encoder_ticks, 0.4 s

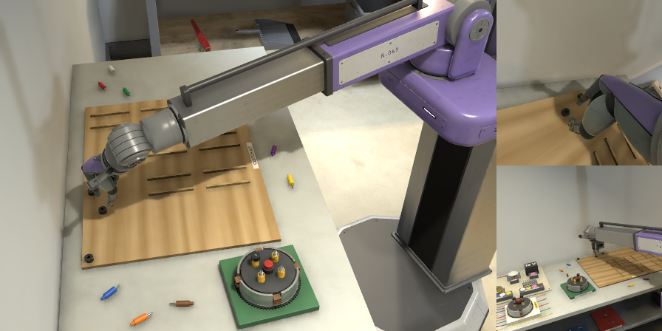R joints -2 83 293 -36 -73 77, 874 -69 914, 0 0 -100, 39 -92 0, 14, tips 15 24 122, 15 70 123, 6 37 87, -8 31 78, -18 32 70. Torso joints 705. Base. Camera 997 916 1847, -32 -67 -67, -90 43 0
2025,2996,293,1636,1223,2926,14,15,24,122,15,70,123,6,37,87,-8,31,78,-18,32,70,705,0,0,2048

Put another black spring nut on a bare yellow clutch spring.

2022,2974,304,1632,1240,2942,14,15,25,122,15,71,122,6,37,87,-8,32,77,-18,33,70,705,0,0,2048
